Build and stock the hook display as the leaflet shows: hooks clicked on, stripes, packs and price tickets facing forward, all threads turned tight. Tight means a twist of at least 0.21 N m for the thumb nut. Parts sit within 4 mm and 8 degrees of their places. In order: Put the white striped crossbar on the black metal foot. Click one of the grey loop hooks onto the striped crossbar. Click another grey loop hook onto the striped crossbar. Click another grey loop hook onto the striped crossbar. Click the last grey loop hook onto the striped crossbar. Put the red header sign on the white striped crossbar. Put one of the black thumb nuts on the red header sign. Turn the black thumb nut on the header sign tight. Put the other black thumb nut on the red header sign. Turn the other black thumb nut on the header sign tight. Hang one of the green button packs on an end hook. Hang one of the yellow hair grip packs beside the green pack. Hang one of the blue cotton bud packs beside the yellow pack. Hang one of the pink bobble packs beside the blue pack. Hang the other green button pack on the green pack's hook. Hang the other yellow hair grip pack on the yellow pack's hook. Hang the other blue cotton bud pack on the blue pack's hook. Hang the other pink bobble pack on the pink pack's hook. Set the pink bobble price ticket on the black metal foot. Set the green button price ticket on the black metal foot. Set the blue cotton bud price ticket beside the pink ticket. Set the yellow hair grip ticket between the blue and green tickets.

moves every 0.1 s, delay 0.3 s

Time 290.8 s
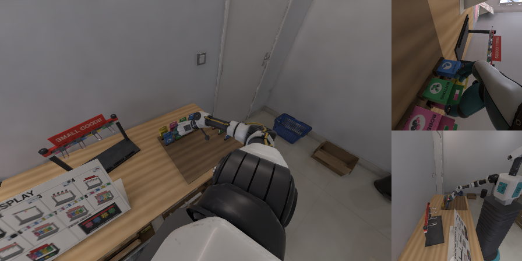C548 R473663398456566561418499443062t515509625i524585625m506586625r490540566l479539560e559600325 E444546

hold
R499498499
R499498500
hold
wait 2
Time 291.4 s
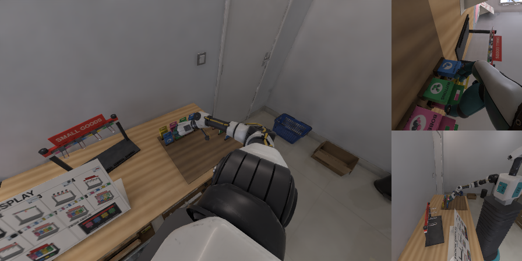C548 R473663398456566561418499443062t515509625i524585625m506586625r490540566l479539560e559600326 E444546

R496505503501499499500
R493512507
R492513507
R493509505
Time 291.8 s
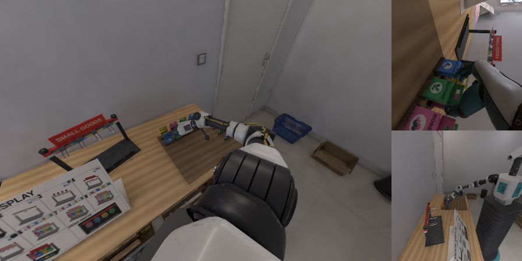C548 R472664399456566562418500442062t515509625i524585625m506586625r490540566l479539560e557601325 E444546

R496504503
hold
hold
Rm502500501
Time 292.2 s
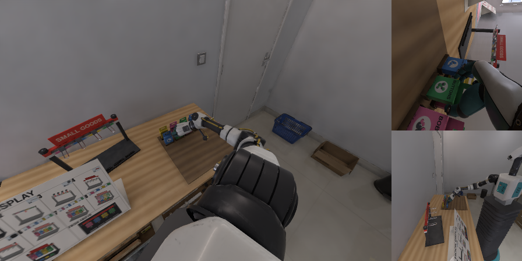C548 R470668402456565561419500442061t515509625i524585625m505585625r490540566l479539560e551607325 E444546

R499501499501500499500t500505500i500495500m502495501
Rm501495500
Ri500495500m501495500
Rt500502500i500499500m501499500
Rt500512499i500494500m501495499r500500498l500501498
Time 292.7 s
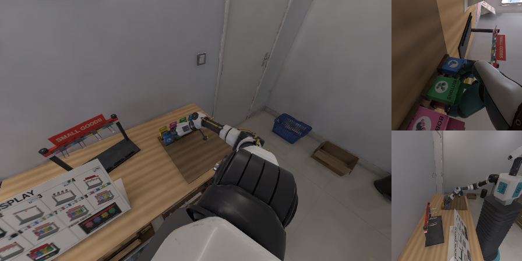C548 R470668402455565561419500441058t515510625i524583625m505584626r490540566l479539560e550607325 E444546

Rt501523496i499489499m501489498r500500497l501500497
R500499500t502528494i499486498m501486497
R500489500t502525495r500500497l501500497
R502476498500500498500i499485498r500500497
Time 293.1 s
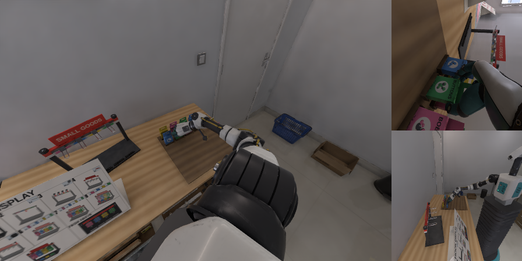C548 R470668402455565561419500441052t515514625i524581625m505582625r490540565l479539559e550607325 E444546

R508470482497496494500t502519497i499488499m500489499l500500497
R512470464494492491500t501515498i499491499m500491499r500500497l500500498
R497470453493490491500t501511498i499493499m500494499l500500498
R477468450494490494500t500508499i499495499m500495499r499500497l500501498
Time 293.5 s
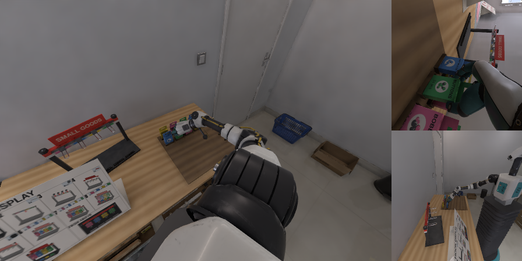C548 R471662400457567561419501441050t515515624i524580625m506580625r491540562l479539555e558600326 E444546

R460470455496491498500t501507499i499496499m500497499r499501498
R453471462498493502500t501507500i500497500l500501499
R453473469499495504500t501510499i500495500m500496499r500502499l500501499
R458477475500496504500t501513499i500493500m500494499
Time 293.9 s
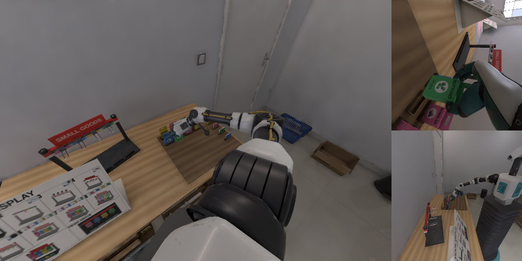C548 R467650382457576549428504430051t515513624i524579625m506580625r490540559l479540553e562588330 E444546

R464481481500497504500t501516498i499492499m500493499r500501499l500501499
R471485486500498503500r500501499
R483491492500500502500t500514498
R493496496t500513498i499493499m500494499r500501499
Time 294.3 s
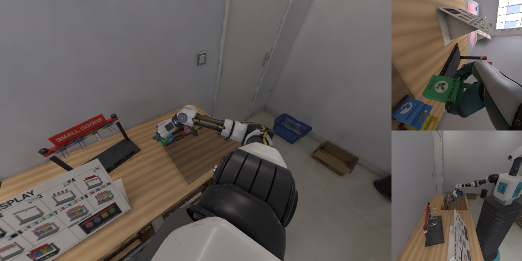C548 R448640369450574545433500425051t516514624i524580625m506580625r490542557l478541552e553605326 E444546

Rm500495499
Rt501512499i499494500
hold
Rt501511499
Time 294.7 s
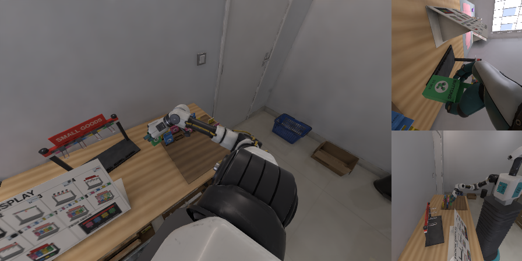C548 R442637367448573544434498425051t516514624i524579625m506580625r490543556l478541551e549609324 E444546

R499501499
R499507499i500494499e501506501
R500515499e501514502
R500524499e501521501
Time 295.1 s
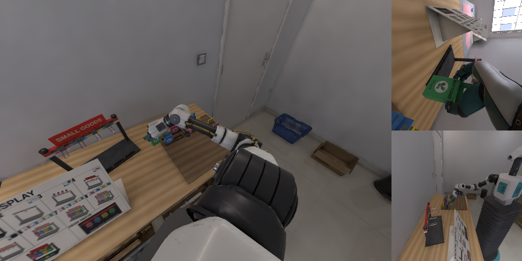C548 R442637367448573544434498425051t516514624i524580626m506580625r490543556l478541551e549609324 E444546

R500525499e500522501
R499522499e501520501
R499518499e502517503
R499517499e502516504
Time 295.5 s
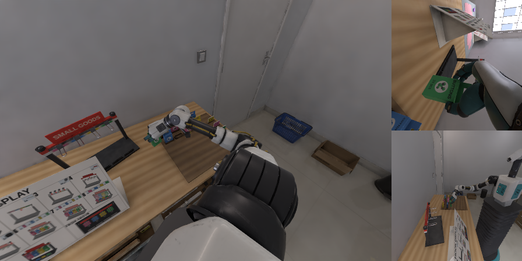C548 R443639367448573544434498425051t516513624i524579625m506580625r490543556l478541551e549611323 E444546

R499516499e503515505
R499510499e505511507
hold
hold
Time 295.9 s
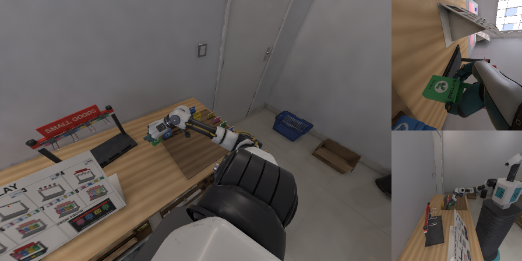C548 R444639366448573544434498425051t516513624i524579625m506580625r490543556l478541551e551610323 E444546

hold
hold
hold
E505498
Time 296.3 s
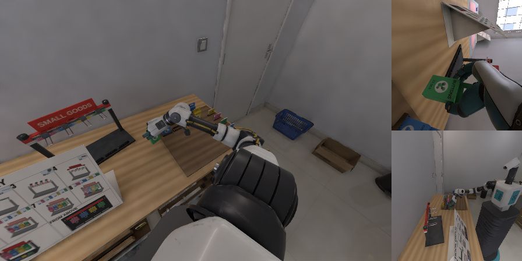C548 R444636365448573544434498425051t516513624i524579625m506580625r490543556l478541551e552607324 E444546

R500499499 E524487
E553471
E578457
E587453
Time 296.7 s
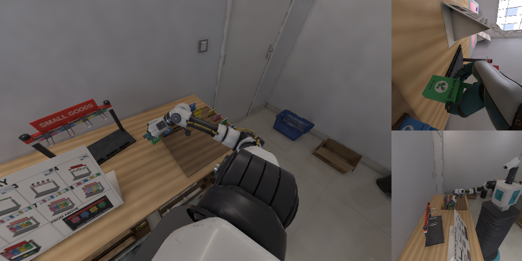C548 R448637367449573546432498427051t516513624i524579625m506580625r490543556l478541551e555607322 E446545

E572461
hold
hold
hold
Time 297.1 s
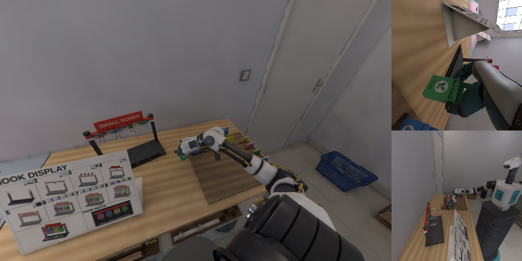C537 R497641375467573560411498454051t516513624i524579625m506580625r490543556l478541551e583611298 E465535

hold
hold
hold
hold
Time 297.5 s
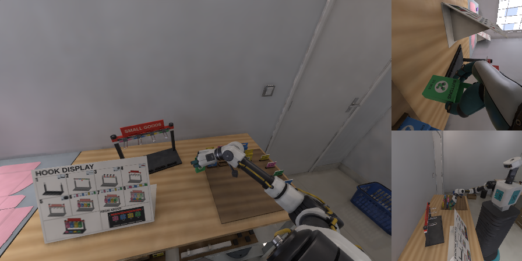C535 R508642374471573562408498460051t516513624i524579625m506580625r490543556l478541551e588612292 E469533

R489496504501499500500
R477492510502499501500
R464488516503500502500
R456486520503500502500
R448484523504499501500
R444482525504499500500
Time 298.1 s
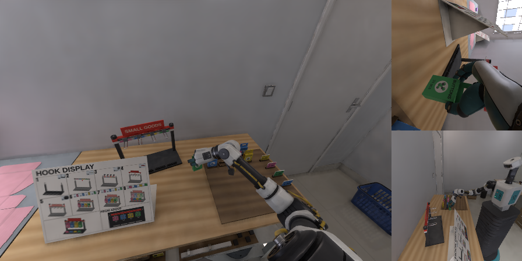C535 R499639379469571564409498459051t516513624i524579625m506580625r490543556l478541551e575621294 E469533

R445481524503500500500
R451482521503501500500
R458483518503501500500
R466486516
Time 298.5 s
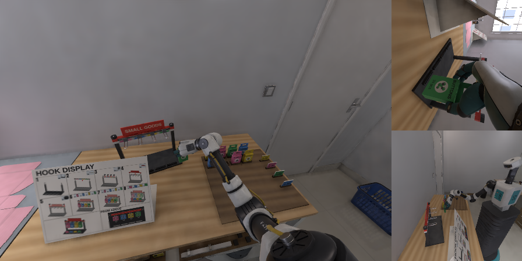C535 R478633389468568566409498458051t516513624i524579625m506580625r490543556l478541551e542628302 E469533

R477492514502500500500
R485497512
R493499506
R498498501
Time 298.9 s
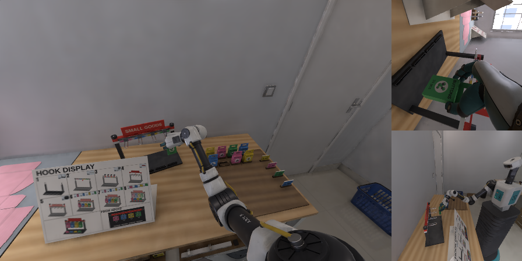C535 R463628397468566568409500458051t516513624i524579625m506580625r490543556l478541551e524622307 E469533

hold
hold
hold
hold
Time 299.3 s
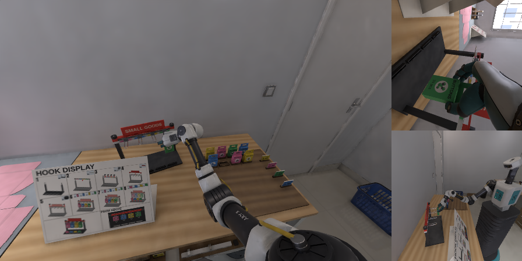C535 R461628399468565569409500458051t516513624i524579625m506580625r490543556l478541551e522621308 E469533

R501499499
hold
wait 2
R497498505500500501500
R494497512500500502500
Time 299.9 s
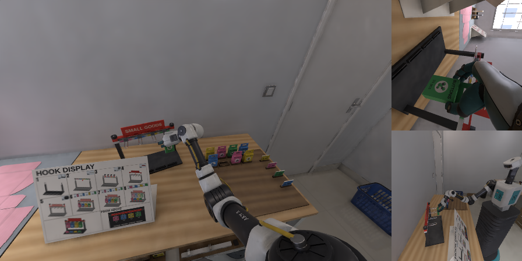C535 R461628399468565569409500458051t516513624i524579625m506580625r490543556l478541551e522621308 E469533

R492498517500500502500
R491499518
R490499518
R490499518
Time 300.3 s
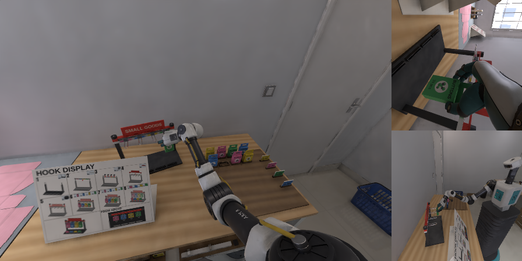C535 R460628403467565569409498458051t516513624i524579625m506580625r490543556l478541551e520617311 E469533

R492500516
R493500513
R496500506
hold
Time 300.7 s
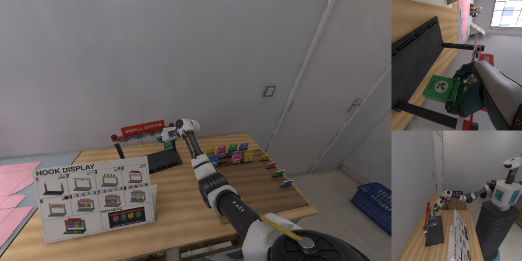C535 R456629411467565569409498458051t516513624i524579625m506580625r490543556l478541551e516609317 E469533

R500498498
hold
Rt501508500i500496500m499497500
Rt500503500i500499500m500499500
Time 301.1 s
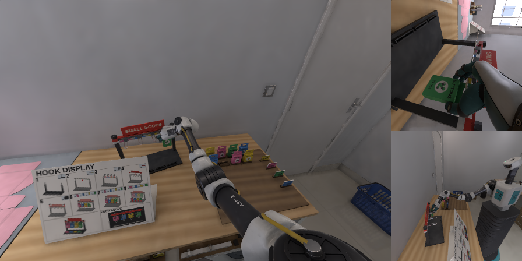C535 R455630414467565569409498458051t516513624i524579625m506580625r490543556l478541551e514606318 E469533

R499499499t500499500i500501500m500501500
Rt500497500i500503500m500503500
R500499498t500496500i500504500m500504500
R500497498
R501496497r500499502l500499501
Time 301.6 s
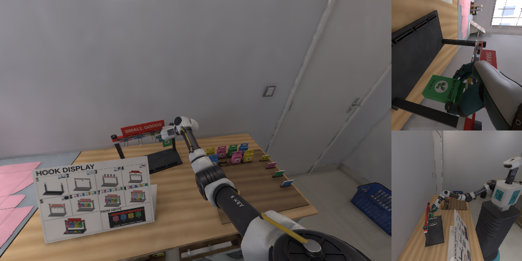C535 R455630414467565569409498458054t516512625i524581625m506581625r490543556l478541551e514606318 E469533

R502493494t499499500r500497503l501497503
R503491491t499500500r500498506l501498505
R504486490i499500500r500499504
R504485491r500500503l500500503
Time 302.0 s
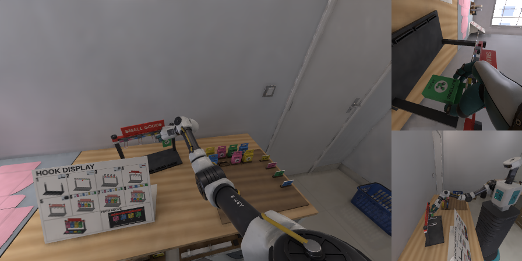C535 R455629414467565569409498458060t516509625i524584625m506585625r490542557l478541552e515607317 E469533

R503489494r500500502
Rr500500502l500500502
Rr500500502
Rr500500502l500500502
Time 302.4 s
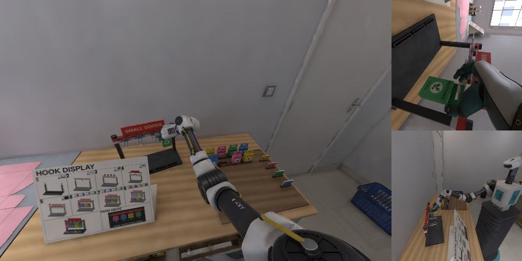C535 R457624411467564569409498458061t515509625i524584625m506585625r490540562l479539556e516610316 E469533

R500496497i500501500r500500502
R502487493
R507477489l501500501
R520469488499500502500
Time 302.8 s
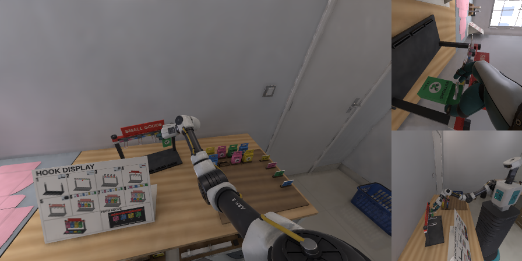C535 R457624410467565569409498458061t515509625i523584625m506585625r490540565l478539559e517610316 E469533

R535467490497499504500
R551475492497498504500
R561485494497498503500
R565497495497498502500
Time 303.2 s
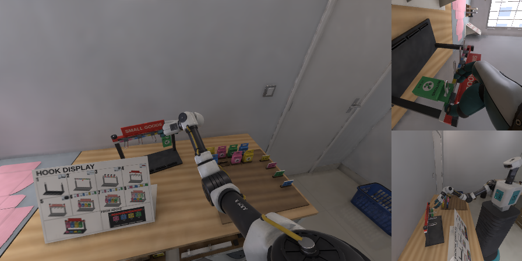C535 R465613406465565568409495458061t515509625i524585625m506585625r490540566l479539560e525612317 E469533

R565503496
R564508495498499501500
R563510495
R563511495499501500500
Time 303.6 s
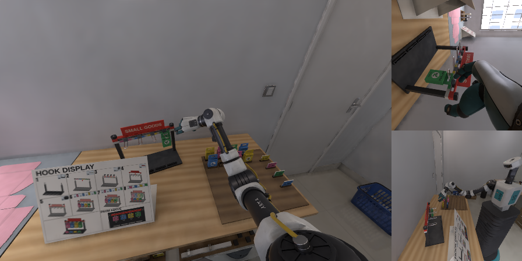C535 R491611404461566565411491456061t515509625i524585625m506585625r490540566l479539560e551611316 E469533

R564512495499501499500
R563512494499501499500
R563512494499502499500
R562512493499502498500
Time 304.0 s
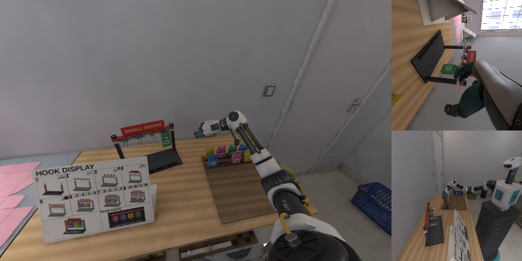C535 R518616403462567564410490457061t515509625i524585625m506585625r490540566l479539560e577602310 E469533

R562512492499503498500
R561513491499504498500
R561514490499504498500
R561517490500505498500
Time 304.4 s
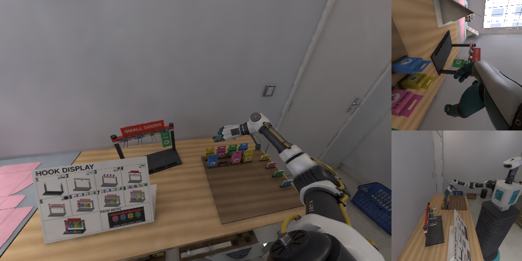C535 R545622400465569564409491460061t515509625i524585625m506585625r490540566l479539560e595588303 E469533

R558520490501506497500
R553524491502508497500
R545527493503509497500
R534528495504509497500
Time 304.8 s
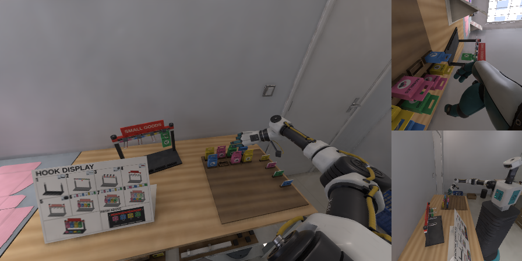C535 R571630397473569567406494467061t515509625i524585625m506585625r490540566l479539560e602575299 E469533

R524527497504507497500
R511523500503504498500
R501518502
R497510501
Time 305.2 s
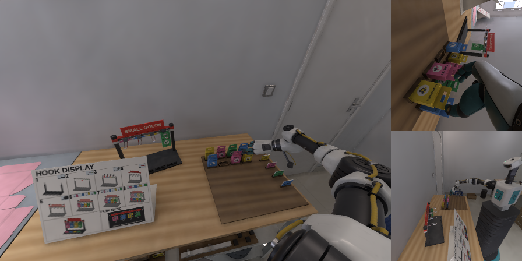C535 R588643396484566573402499479061t515509625i524585625m506585625r490540566l479539560e603577297 E469533

hold
R498498498
hold
R498498499
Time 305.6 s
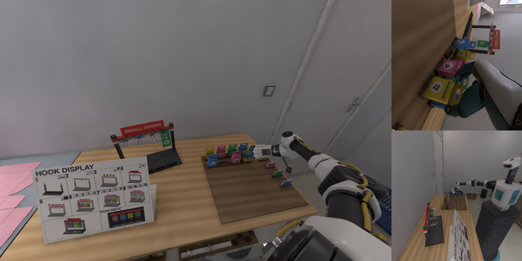C535 R588648397485566574402500480061t515509625i524585625m506585625r490540566l479539560e601584297 E469533

R497504502
R496509506
R495511507
R495508506
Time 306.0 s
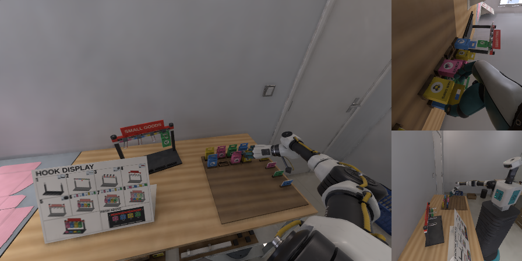C535 R588649398485566574402500480061t515509625i524585625m506585625r490540566l479539560e600586298 E469533

R497504502
Rm501501500
hold
hold
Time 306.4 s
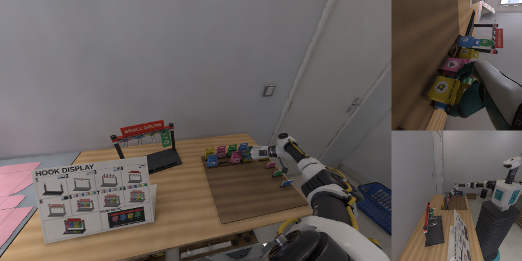C535 R587653401484565574402499480061t515509625i524585625m505585625r490540566l479539560e594592301 E469533

hold
Rt500504500i500495500m501495500
hold
Rt500504500i500495500
Rt500500499i500499500m501500500
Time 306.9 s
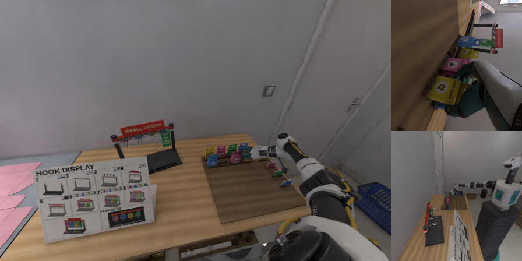C535 R587653401484565574402499480060t515509625i524584625m506585625r490540566l479539560e594592301 E469533

Rt501511499i500495500m500496499r500500499l500500499
Rt501522497i499490499m500491498r500500497l500500497
R499496498t502529495i499486498m499487497
R499485498t502525495i499487498r500500497
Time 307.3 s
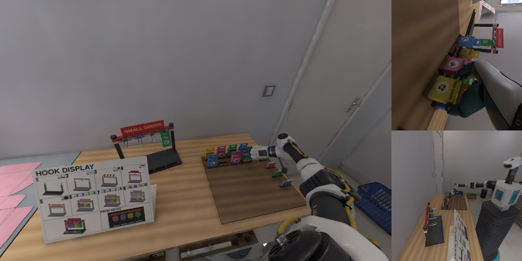C535 R587653401485566574402500480053t515512624i524580625m507581625r490540566l479539559e594593301 E469533

R499474496499499499500t502523495i499486498m499487497r500500497l501501497
R501471481493495497500t501518497i499489499m500490498
R499474465486490496500t501514498i500491499m500492499r500500497
R480478462483486496500t501511499i500493499m500494499r500500497l500500498
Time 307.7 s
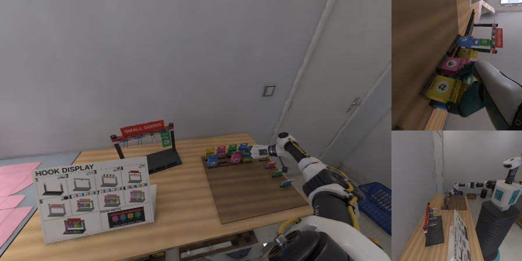C535 R587649400485566573402500480050t515515624i523580625m506580625r490540562l479539556e597589299 E469533

R458482467483486497500t500509499i500495499m500495499l500500498
R442485475486488499500t500507500i500496500m500496500r500501498
R437487482490491500500t500506500i500497500m500497500l500501499
R434489486494493501500t500508500i500496500m500496500r499502499
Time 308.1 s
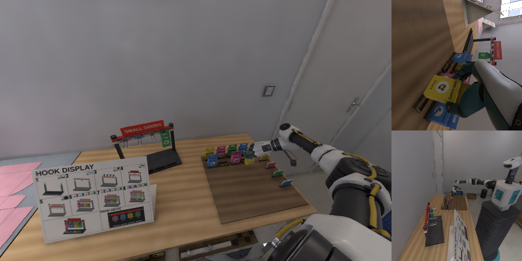C535 R579641387478581554407499463051t515513624i524579625m506579625r491540559l479540553e602574298 E469533

R434490488496495501500t501510499i499495500m500495499
R436490488498496501500t501513498i499494499m499494498r499501499l500501499
R435491489500497502500t501514498i499493499m499493498r500501499
R435491489501498503500t501513499m499494499
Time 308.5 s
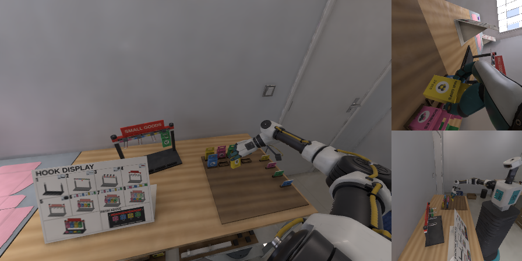C535 R552637380473586542411495454052t515513625i524579625m507580626r490542557l479541552e602578298 E469533

R434491491502498503500t501512499i500494499r500501499
R434493494503499503500m500495499
R433494498505500503500t500511499i500495500
R433494502507501503500
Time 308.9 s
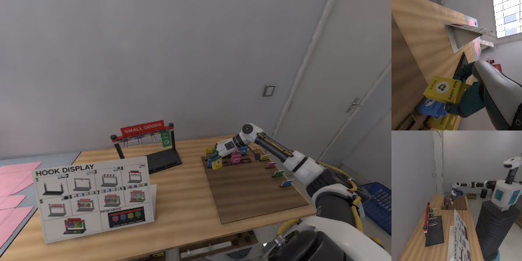C535 R525634377469585542414493450051t515513624i523579625m506579625r490543557l478542551e594595300 E469533

R434494506508502503500t500510499
R435495508508503503500
R435495508508503502500m500496499
R434495509508503502500
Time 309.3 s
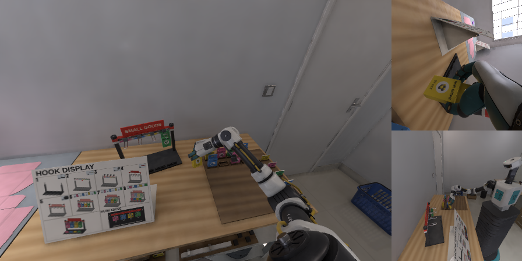C535 R496632378465580549413493451051t515513624i524579626m506579625r490543556l478542551e568618303 E469533

R436495510508504501500
R438494510508504501500
R444494509508504500500m500495499
R453494509507504500500
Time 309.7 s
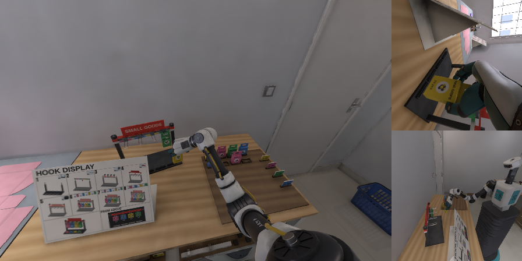C535 R469630383466573559411495454051t515513624i524579626m506579625r490543556l478542551e534627302 E469533

R462495509506503500500
R473498510504502500500
R484501510
R493501506501501500500
